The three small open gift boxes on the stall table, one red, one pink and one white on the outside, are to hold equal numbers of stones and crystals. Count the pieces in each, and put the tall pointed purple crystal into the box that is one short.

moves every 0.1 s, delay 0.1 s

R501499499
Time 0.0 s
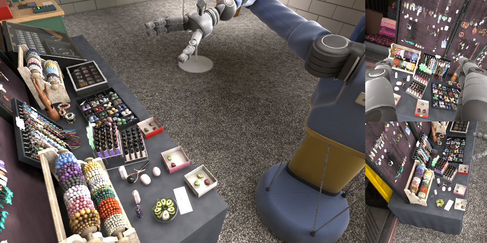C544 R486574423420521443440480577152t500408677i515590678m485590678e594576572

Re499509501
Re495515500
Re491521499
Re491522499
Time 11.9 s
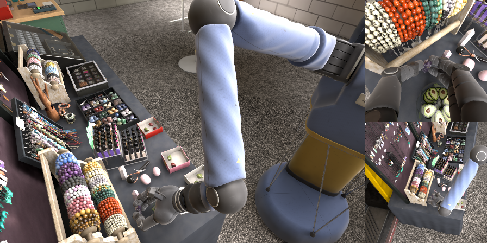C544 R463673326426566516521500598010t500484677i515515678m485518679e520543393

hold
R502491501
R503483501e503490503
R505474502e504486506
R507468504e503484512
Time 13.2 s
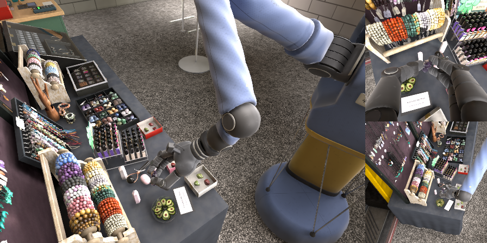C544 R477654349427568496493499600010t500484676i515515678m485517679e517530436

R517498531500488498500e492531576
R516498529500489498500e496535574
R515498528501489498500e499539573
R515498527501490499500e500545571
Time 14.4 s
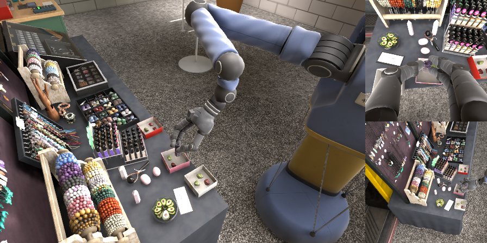C544 R495659382438572469456500590010t500484676i515514678m485517679e519581510

hold
R502498500500500500500
hold
R501498500
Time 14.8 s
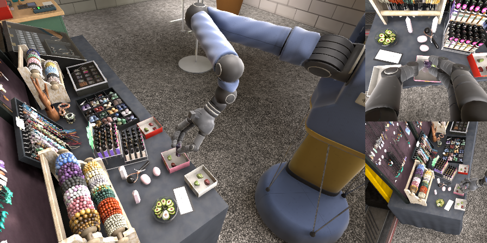C544 R496661383438572470456500590010t500484676i515514678m485517679e520583511

R501500500
R501506500502500501500
R500512500503500501500e497506496
R500515500504500500500e496507494
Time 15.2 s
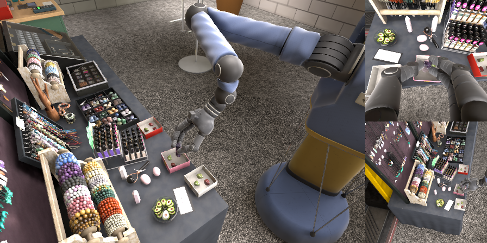C544 R496662384437572470456499590010t500484676i515514678m485517679e519583510

R501517501503500500500e497509496
R501513500e498509498
R502510500e500509502
R502507500500500500500e501510504
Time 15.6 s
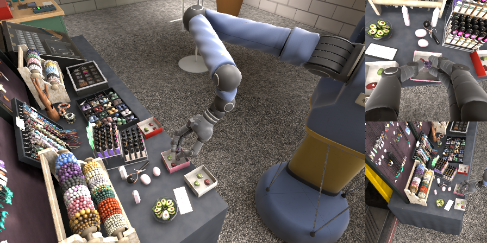C544 R495669384437573474456495590010t500484676i515514678m485517679e517584507

R502505500e502511506
hold
hold
hold
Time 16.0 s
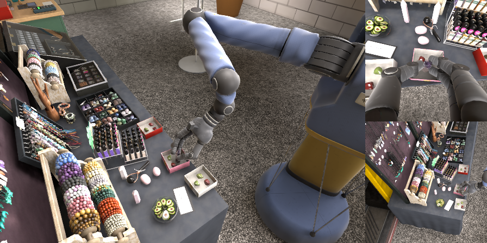C544 R495672384437573474456495590010t500484676i515514678m485517679e517586507

Rt500506498i500496499m500492497
Rt500501500i500499500m500498500
Rt500499500i500501500m500501500
Rt500498500i500502500m500503500
Rt500497500i500504500m500504500
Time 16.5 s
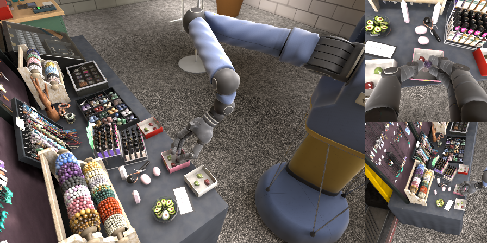C544 R495672384437573474456495590012t500483677i515515678m485518679e517587507

Rt500495500i500506500m500505500
Rt500489500i500512500m500509500
Rm500507499
hold
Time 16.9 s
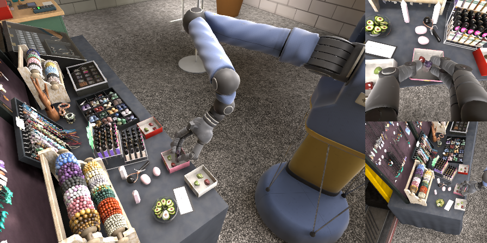C544 R495672384437573474456495590023t500477677i515521678m485524679e517587507

hold
hold
hold
R501497500
R502492501
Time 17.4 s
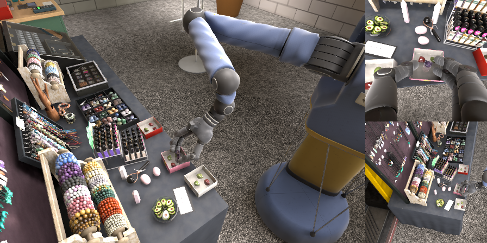C544 R495672384437573474456495590036t500470677i515529678m485528678e517587507

R504485501
R506479501
R506477502
R505480502
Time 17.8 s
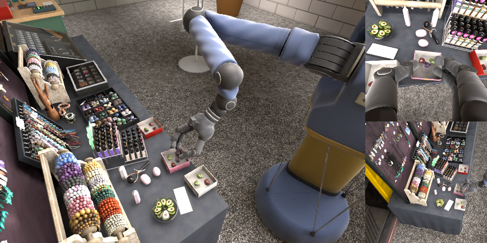C544 R497666384437573473456495590036t500470677i515529678m485528678e517586507

R504484501
R504486501e502495502
R504485500e502493502
R504485501e503490502
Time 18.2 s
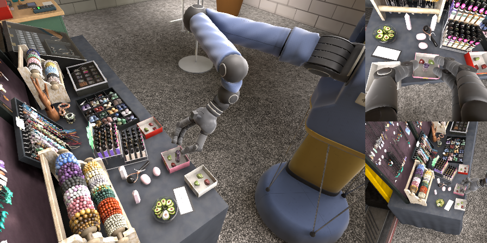C544 R498660385437573473456495590036t500470677i515529678m485529678e517584507

R505486501e504486505
R505485501e504486503
R505484502e505486504
R505484502e505488505
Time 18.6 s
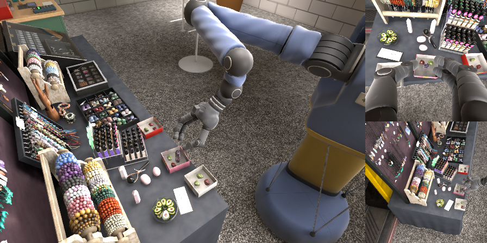C544 R499654385437573473456495590036t500470677i515529678m485529678e518577507

R506483502e505489504
R506483502e505490504
R504488501e505493505
Re503501505
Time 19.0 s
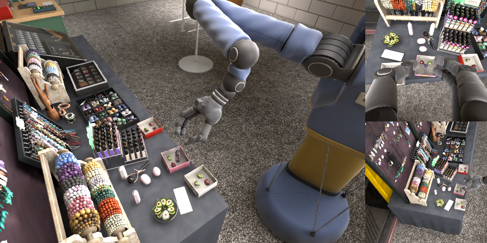C544 R501648386437573473456495590036t500470677i515529678m485529678e520569508

R501498500
hold
hold
hold
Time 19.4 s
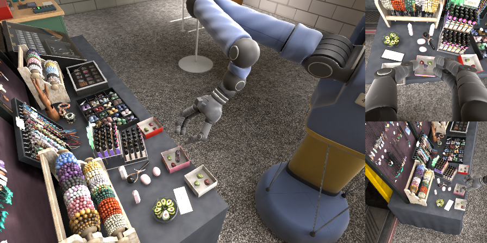C544 R501647386437573473456495590036t500470677i515529678m485529678e521567508

hold
hold
hold
hold
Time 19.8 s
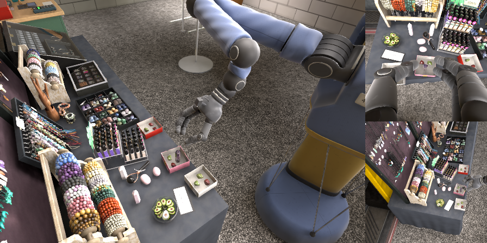C544 R501647386437573473456495590036t500470677i515529678m485529678e521567508

hold
hold
hold
hold
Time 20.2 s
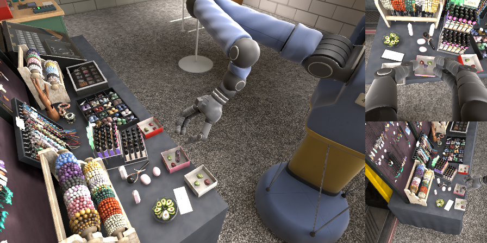C544 R501647386437573473456495590036t500470677i515529678m485529678e521567508

done
